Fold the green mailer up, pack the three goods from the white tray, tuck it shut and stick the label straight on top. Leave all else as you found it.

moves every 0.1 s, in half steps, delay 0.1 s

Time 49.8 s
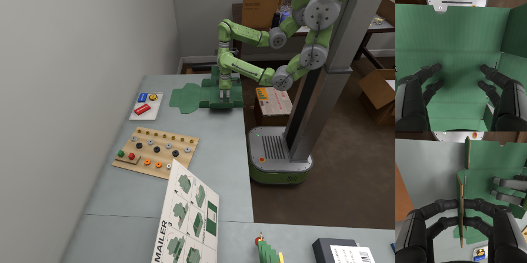C547 R519688555490597479495478403003t519489628i518507628m482507629r482488630e600645565 L520708512499600500493500400071t519543646i518456646m482457646r482543646e588654475

Rt500491501i500510501m500511500r500492500
Rt500491502i500512502m500513501r500489500 Li500505502
Rt500494502i500511502r500492500
Rr500496500 Lr500490501
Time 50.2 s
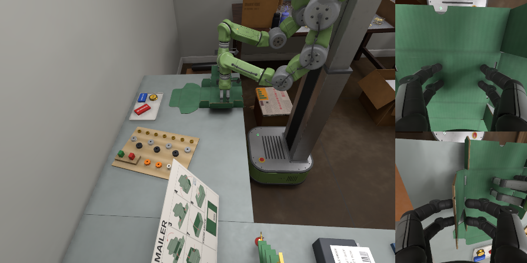C547 R519688555490597479495478403022t519480630i518518630m482518630r482479630e600645565 L520708512499600501493501400071t519543646i518456647m482457646r482544646e588654475

Rm500503501 Li500505501
Rr500501500
hold
Li500505501
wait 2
R497486500t500499500 Lr500489501
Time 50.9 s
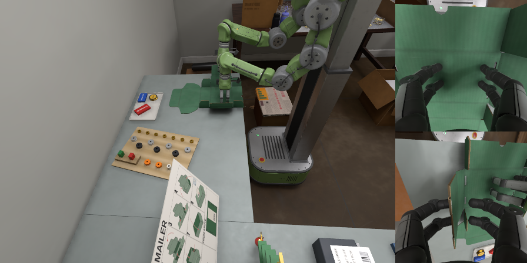C547 R519688555490597479495478403025t519480631i518520630m482521631r482479630e600645565 L520708512499600501493501400071t519543646i518456647m482457646r482544647e588654475

R490456502e486476501 Li500506501e504506498
R472444502506500490500
R443460498517500475500
R422486492525498466500 Lr500489500
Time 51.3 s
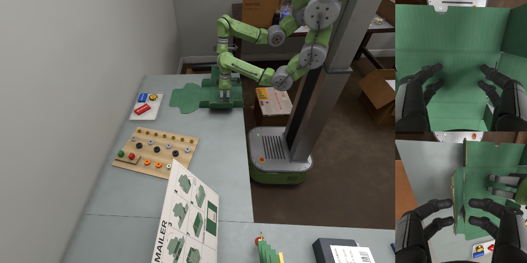C547 R516679555495598482494482402026t519479631i518520630m482521631r482479630e588638565 L520708512499600501493500400071t519543646i518456647m482457646r482544647e588654475

R414512488525498463500
R423534488518498465500e367440478
R438550488510500471500e389454484 Li500506500
R451562489503500479500 Lr500489500
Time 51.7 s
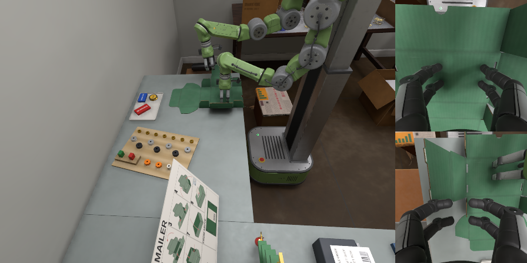C547 R499683553522598497493499400026t519479631i518520630m482521631r482479630e560625561 L520708512499600501493501400071t519543646i518456647m482457646r482543647e588654475

R457568488500500482500 L505522497i500507500
R465554491498500487500
R481530494498500496500
R496512499 Li500508501r500488501
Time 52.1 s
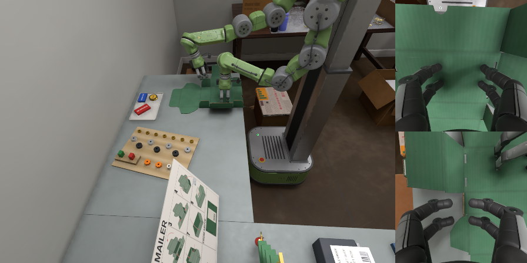C547 R492694551535594498493500400026t519479631i518520630m482521631r482479630e545621559 L520708512499600500493500400071t519543646i518456646m482457646r482544646e588654475

Lm500500501
hold
hold
R511538497t500503500i500498500m500498500r500502500
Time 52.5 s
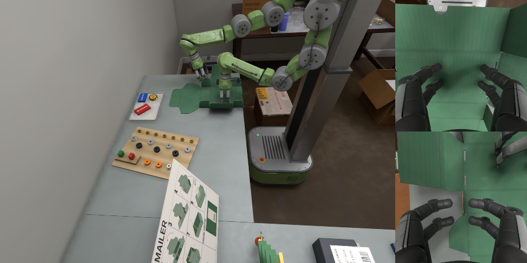C547 R492695551534594498493500400026t519479631i518520630m482521631r482479630e546621559 L520708512499600500493500400071t519543646i518456646m482457647r482544646e588654475

R522568493t500505500i500495500m500495500r500505500 Li500509501
R519554493t500505500
R507520498t500504500i500495500m500495500r500505500
Rt500503500i500495500m500495500r500505500
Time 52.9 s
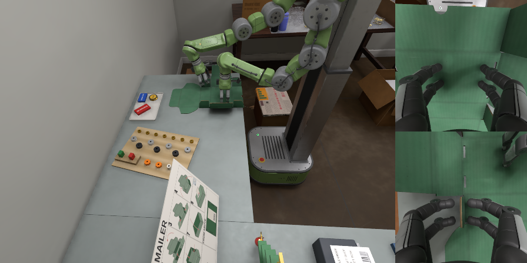C547 R495704550534594498493500400017t519483631i518516630m482517631r482483630e548627559 L520708512499600501493501400071t519543646i518456647m482457647r482544646e588654475

Ri500495500m500495500r500505500 L505520497r500487501
Rt500503500i500495500m500495500r500505500 L505510497
Rt500503500i500495500m500495500r500505500 L505498497
Rt500504500i500495500m500495500r500505500 L505486497r500489500
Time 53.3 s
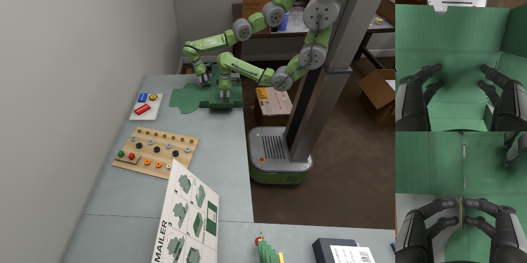C547 R495705550534594498493500400009t519486631i518511630m482511631r482489631e548627559 L520707512499600500493500400068t519543646i518459647m482457647r482540647e588654475

Rt500504500i500495500m500495500r500505500 L504478498i500502500
Rt500504500i500495500m500495500r500505500 L503480500i500495499r500506499
Rt500503498i500495497m500493496r500506497 Li500493499r500510499
Rt500510492i500485488m500483486r500517487 Lr500510499
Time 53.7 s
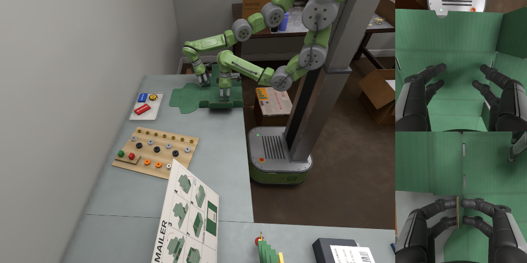C547 R494704550534594498493500400001t519490631i518507631m482508632r482492632e548627559 L521704511500600500493500400065t519543646i518462647m482457647r482534647e588654475

Rt500516486i500476478m500474476r500526477
Rt500517486i500474476m500473475r500527475 Lr500503500
Rt500516488i500474477m500473476r500527476
R504496498 L506498500
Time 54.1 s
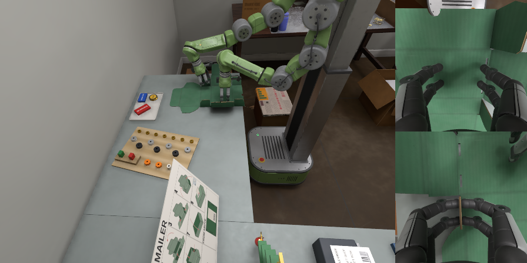C547 R494705550534594498493500400000t519492629i518506629m482507630r482492630e548627559 L521704511500600500493500400070t519543646i518457646m482457647r482542646e588654475

R507496498
Rr500528476
hold
hold
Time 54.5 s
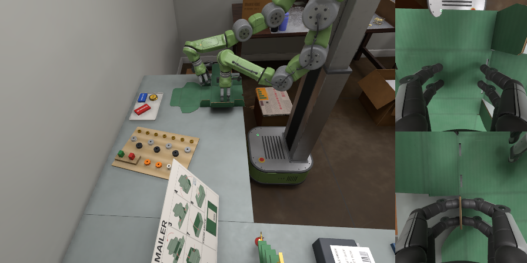C547 R495704550534594498493500400000t519492629i518507629m482507630r482492630e549627559 L521704511500600500493500400070t519543646i518457646m482457647r482543646e588654475

L487452502t500495500i500505500m500505499r500495500
R503498500500500503500 L473404500t500489500i500511500m500510499r500489500
R507494498501500517500 L463392497500500497500t500488500i500512500m500512500r500488500
R514492496503500532500 L457406491498500490500t500488500i500512500m500512500r500488500
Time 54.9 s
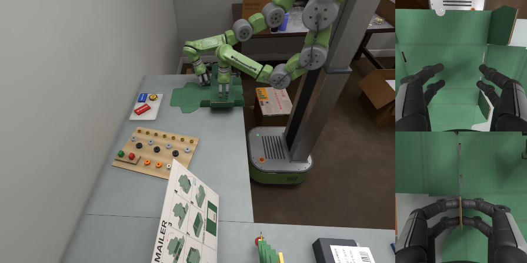C547 R495704550532595498493500400000t519492629i518507629m482507630r482492630e553630559 L517691511500600500493500400057t519536647i518463646m482463646r482537647e582648478

R521490495504500541500 L448442475497500479500t500488500i500512500m500512500r500488500
R521490495503500542500 L438482458498500469500t500495500i500504500m500505500r500496500
R520492496504500541500 L438510450498500466500t500491498i500514497m500514497r500486497
R517496496504500541500 L439520448496500465500t500498500i500502500m500502500r500498500
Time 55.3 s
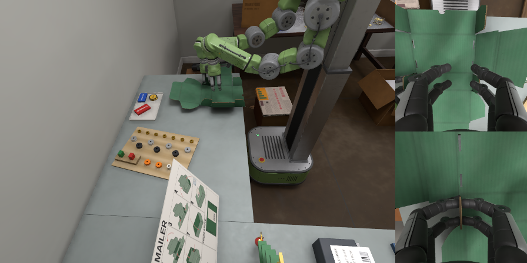C547 R498702549503600500493500400000t519492629i518507629m482507630r482492630e574642560 L505682505517598499493501400035t519525647i518474646m482474646r482526647e563634480

R518498495504500541500t500515489r500528475 L442522451496500465500t500498500i500503500m500503500r500497500
R520498496502500540500 L446518455498500469500t500487496i500518494m500518494r500482494
R521498497503500542500 L468512469497500482500t500500501i500500501m500500501r500500501
R521500497504500544500 L492504488t500491497i500514495m500514495r500486495
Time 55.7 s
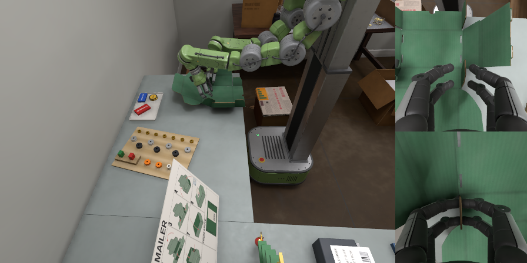C547 R500701549475597502493500400000t519492629i518507629m482507630r482492630e594650562 L494686495542591498493501400014t519516644i518486644m482486644r482514644e542623480

R523500499504500544500 Lt500506502i500491503m500491503r500509503e492460501
R523500499503500542500 Lt500504501i500493502e493460502
R514502499500500530500 L503500500500500500500
R506504500500500516500
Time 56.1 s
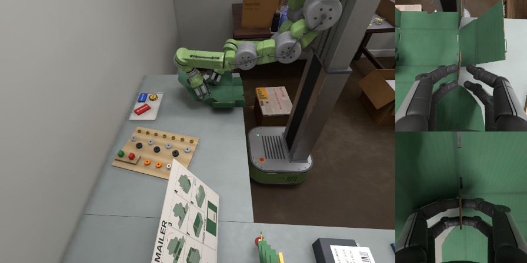C547 R504701548449586504492501400000t519492629i518507629m482506630r482492630e611653565 L494686494542591497493500400022t519520646i518482646m482482646r482518646e542623480

R500502500t499514490m500473475r500528474
hold
hold
L518520500500500503500t500499500i500501500m500501500r500499500
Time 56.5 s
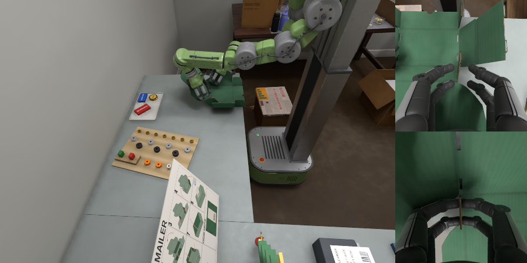C547 R504701548446584504492500400000t518492629i518506629m482507630r482492630e612654565 L493686494542590497493500400026t519521646i518479646m482479646r482520646e542623480

Re500502500 L533542499500498506500t500496500i500504500m500504500r500496500e537534495
L538552499502496507500e544540493
L533546499501496508500t500496500i500504500m500504500r500496500e541540493
L523530499t500496500i500504500m500504500r500496500
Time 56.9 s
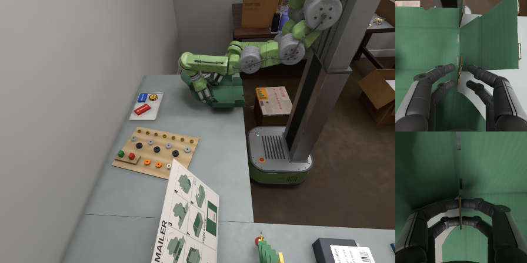C547 R504701548446584504492500400000t518492629i518506629m482507630r482492630e612654565 L499695494539592498495500400019t519517646i518482646m482482646r482517646e551632479

Lt500496500i500504500m500504500r500496500
Lt500496500i500504500m500504500r500496500
Lt500496500i500505500m500504500r500496500
Lt500496500i500505500m500504500r500496500
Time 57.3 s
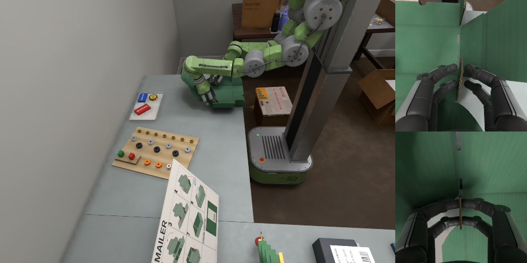C547 R504701548446584504492500400000t518492629i518506629m482507630r482492630e612654565 L501698494538593498495500400010t519513646i518487646m482486646r482513646e552633478

Lt500496500i500505500m500504500r500496500
Lt500495500i500505500m500499500r500496500
Lt500501500i500505500r500495500
L501500499i500505500
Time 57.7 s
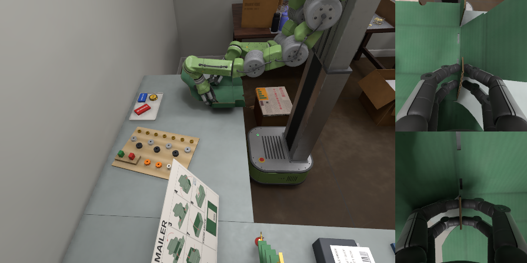C547 R504701548446584504492500400000t518492629i518506629m482507630r482492630e612654565 L500697494538593498495500400001t519509647i518492647m482487647r482509646e552633478

Rt500514491i500474478m500473474r500528473 Lt500494498i500508497m500510497r500493497
Lt500478490i500524486m500528486r500476486
Lt500467480i500537471m500541472r500463471
Lt500466476i500541465m500544467r500462468
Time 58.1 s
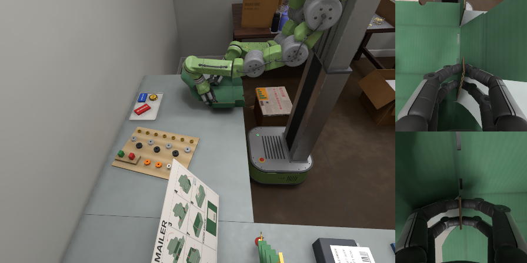C547 R504701548446584504492500400000t518492629i518506629m482507630r482492630e612654565 L500698494538593498495500400000t519508646i518495646m482489646r482503645e552633478

Li500542465
Lt500468477
Lt500469478
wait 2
Rt500507496i500485491m500484488r500517488
Rt501500500i500499500m500499500r500501500
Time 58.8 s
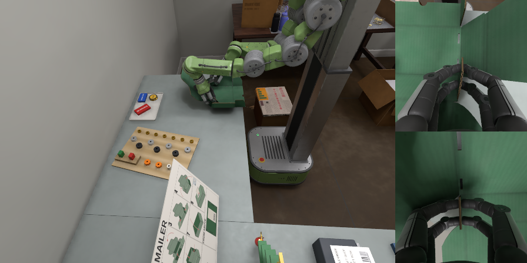C547 R504701548446584504492500400000t518492629i518506629m482507630r482492630e612654565 L500698494538593498495500400000t519507646i518495646m482490645r482502644e552633478

Rt500499500i500501500m500501500r500499500
Rt500498500i500502500m500502500r500498500
Rt500498500i500502500m500502500r500498500
Rt500497500i500503500m500502500r500497500
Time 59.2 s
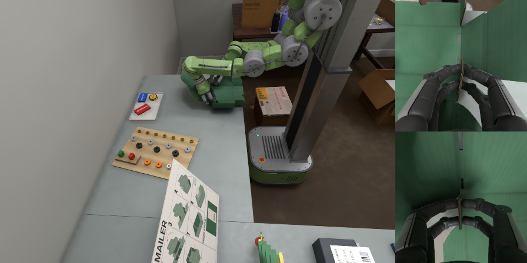C547 R504701548446584504492500400002t518490630i518508630m482509631r482491631e612654565 L500698494538592498495500400000t519507646i518495646m482490645r482502644e552633478

Rt500490502i500509501m500510500r500491500
Rt500486502i500515501m500515500r500486500
Rt500487501i500514501r500487500
Ri500510500m500509499
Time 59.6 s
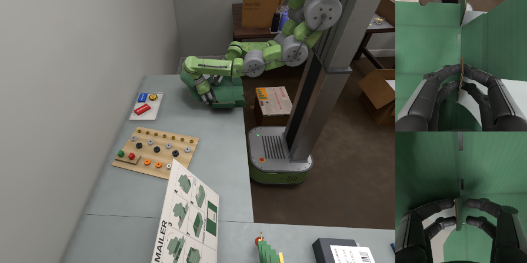C547 R504701548445584504492500400027t518477631i518520631m482521631r482479631e612654565 L500698494538592498495500400000t519507646i518495646m482490645r482502644e552633478

hold
hold
Rm500501500
Li500542464r500463470
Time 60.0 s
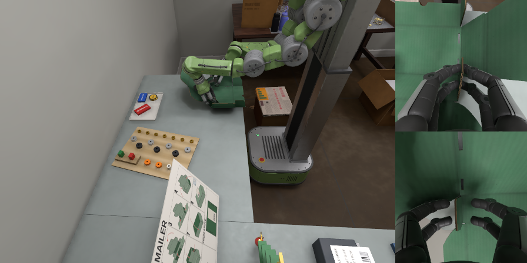C547 R504701548445584504492500400035t518474631i518525630m482525630r482475631e612654565 L500698494538592498495500400000t519507646i518495646m482490645r482502644e552633478

hold
hold
R506498500499498492500 L507500501501498508500
R516494500499498480500 L514500502497496521500
R524490500498500472500 L519500503495492530500
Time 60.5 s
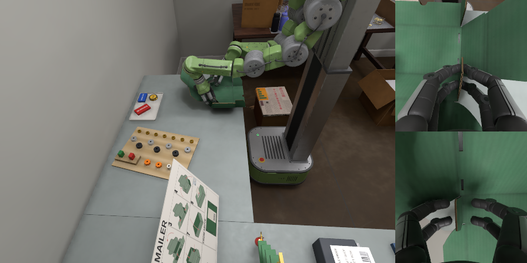C547 R504701548449586504493500400035t518474631i518525630m482525630r482475631e610653565 L501698494534594499496500400000t519506645i518495646m482490645r482503644e557636478

R527488500499500467500t500501500 L521502503498490533500
R525490498498498466500 L521504503498492533500
R525490498498498466500 L520506502498492533500
R524490500498500466500 L520506502498490533500
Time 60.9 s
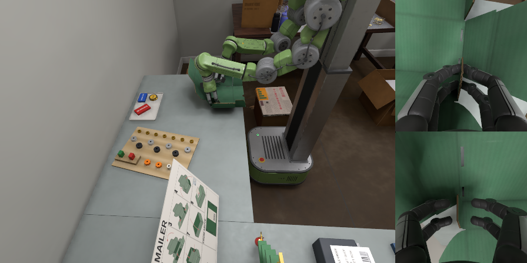C547 R511700548470595502494500400034t518475631i518525630m482525630r482475631e603651563 L504698495512599497503497400000t519506645i518495646m482490645r482503644e572645476

R524490500498500466500 L520506502499490534500
R527498500498498469500 L520508502499492534500
R533510499498498472500 L520510502501492533500
R528512498499500480500 L518510500502494534500
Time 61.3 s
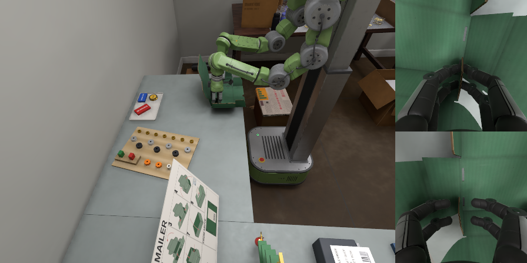C547 R517699548493600501495500400034t518475631i518525630m482525630r482475631e596648562 L507700495488599497510498401000t519506645i518495646m482490645r482503644e588652472

R514506499 L518510500501498535500
L514508499502500528500
L507504501
hold
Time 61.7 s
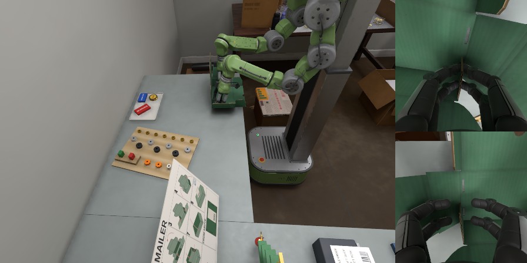C547 R520700548499600500495500400034t518475631i518525630m482525630r482475631e595647562 L510702495468595498512502401000t519506645i518495646m482490645r482503644e600655468

hold
hold
hold
hold
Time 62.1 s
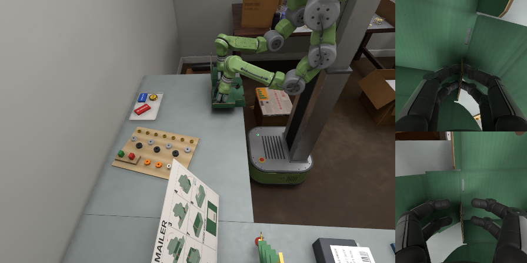C547 R519700548500600500495500400034t518475631i518525630m482525630r482475631e595647562 L510702496468595498512502401000t519506645i518495646m482490645r482503644e600655468

Rt500504504i500492503m500492503r500508503
Rt500507504
Ri500492503m500492503r500508503
Rt500503503i500496504m500492503r500508503
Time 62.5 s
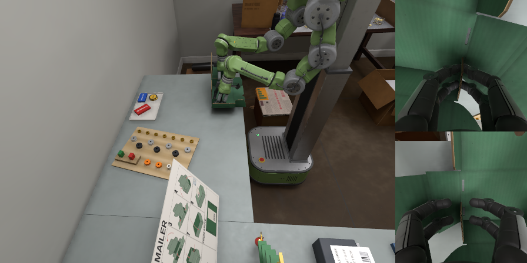C547 R520700548499600500495500400024t518479634i518519633m482519633r482481634e595647562 L510702496468595498512502401000t519506645i518495646m482490645r482503644e600655468

Ri500499504m500492503r500508503
Rt500499502i500501504m500492502r500508502
Rt500499502i500503504m500492502r500508502
Rt500498502i500504504m500492502r500508502
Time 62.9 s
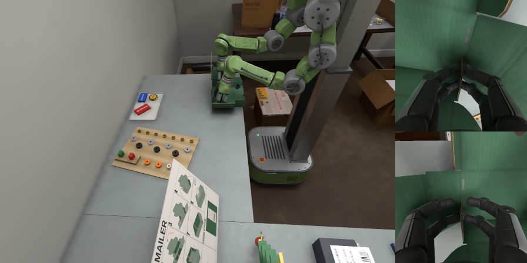C547 R519700548499600500495500400021t518481637i518518638m482511636r482489637e595647562 L510702496468595498512502401000t519506645i518495646m482490645r482503644e600655468

Ri500504504m500492501r500508501
Rt500498502i500505504m500491501r500509501
Ri500505504m500491501r500509501
Rt500498503i500505504m500491501r500509501
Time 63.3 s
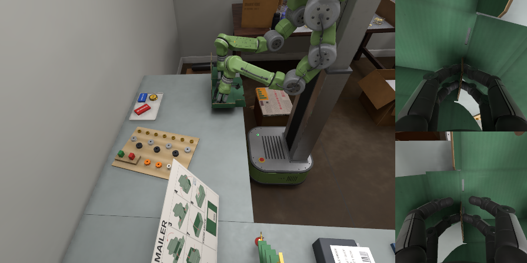C547 R519700548499600500495500400029t518479640i518524643m482508640r482493641e595647562 L510702496468595498512502401000t519506645i518495646m482490645r482503644e600655468

R503504500t500494505i500505504m500491501r500509501 Lt500476485i500535475m500534478r500471480
R503510500t500492506i500503502m500490499r500511498 Lt500491496i500513494m500513495r500489495
R501514501500500497500t500492505m500489498 Lt500501500i500500501m500500501r500500501
R501512501 Lt500501500i500499500m500499500r500501500
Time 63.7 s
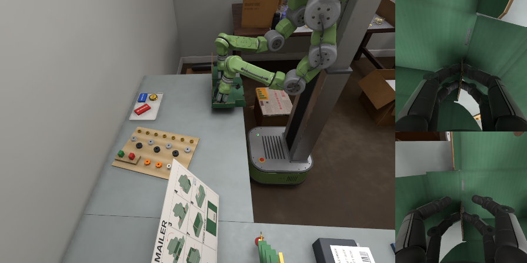C547 R519700548499600500495500400041t518472645i518529647m482508645r482494645e595647562 L510702496468595498512502401000t519507646i518494646m482490646r482503645e600655468

L503494500t500501499i500499499m500499499r500501499
L513466501t500501499i500499499m500498499r500501499
L528436501500502503500t500505499i500493499m500495499r500507499
L552432495498506511500t500512501i500486500m500488500r500515501
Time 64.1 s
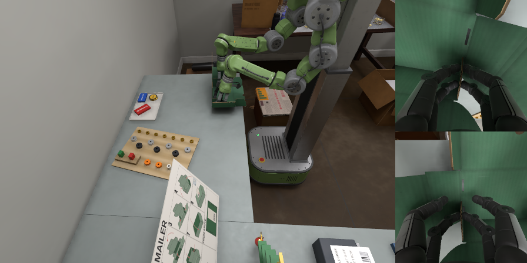C547 R519700548499600500495500400045t518468647i518529647m482507645r482493645e595647562 L511697496467594498512502401003t519510645i518491646m482487646r482505645e602654467

L573444490497510519500t500510501i500487500m500490500
L588456485497512527500i500492501m500495501r500510502
L595464483498514533500
L598478483497516537500t500501500r500502501
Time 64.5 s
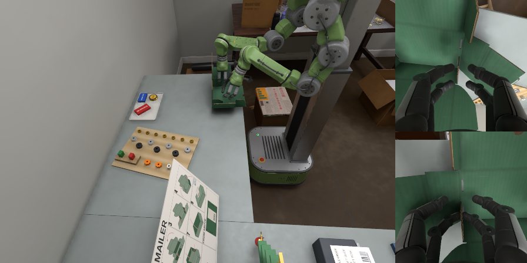C547 R519700548499600500495500400045t518468647i518529647m482508646r482494645e595647562 L527685493452588499504501400025t519520646i518479646m482478646r482519646e624651454

L595494483498514541500m500501500
L574516488501508541500
L553536494502504537500
L544546499501504535500
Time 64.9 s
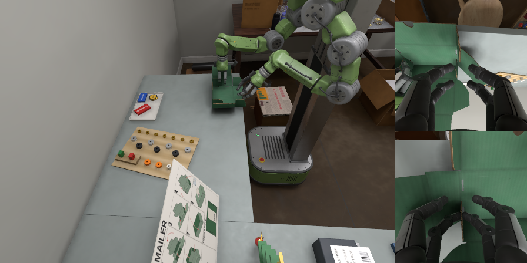C547 R519700548499600500495500400045t518468647i518529647m482508646r482494645e595647562 L544685490429571502496500400026t519521646i518479647m482478647r482520647e630641423

L538548499501502535500
L534546501502500537500
L531542501504500535500
L520526504503502521500
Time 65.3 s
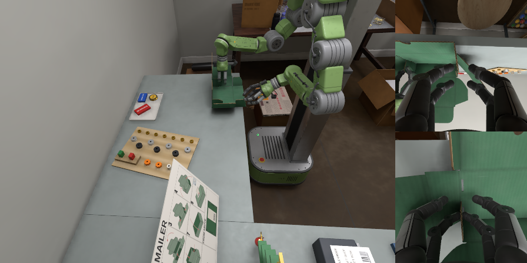C547 R519700548499600500495500400045t518468647i518529647m482507646r482493645e595647562 L552695490413550504495500400026t519521646i518479647m482479646r482520647e595642416

L509510505501500508500
hold
hold
hold
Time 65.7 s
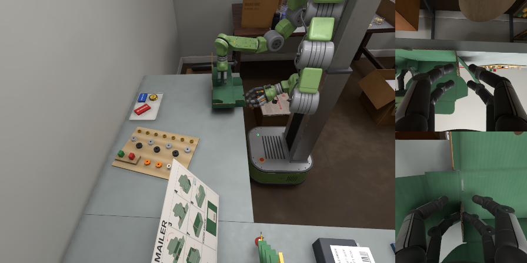C547 R519700548499600500495500400045t518468647i518529647m482507646r482494645e595647562 L553697490410543505495500400026t519521646i518479647m482479646r482520647e590643418

hold
hold
hold
L500500503
hold
